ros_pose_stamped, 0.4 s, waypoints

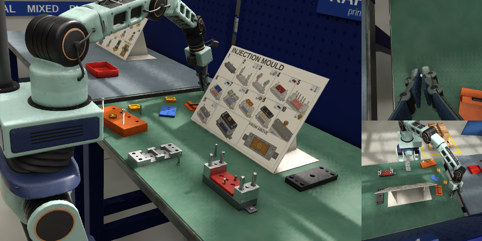R 738 351 45, 36 6 -93, 18 -98 0, 5. Base. Camera -236 -913 548, 52 76 -39, 84 -54 8
pose: {position: {x: 0.7377, y: 0.3507, z: 0.0447}, orientation: {x: -0.978, y: -0.087, z: -0.187, w: 0.016}}
gripper: {position: 0.0049}
base: {forward: 0.0000, left: 0.0000, turn_left: 0.000}

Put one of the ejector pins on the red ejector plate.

pose: {position: {x: 0.7310, y: 0.3442, z: 0.1311}, orientation: {x: -0.980, y: -0.075, z: -0.184, w: 0.017}}
gripper: {position: 0.0000}
base: {forward: 0.0001, left: -0.0001, turn_left: 0.000}
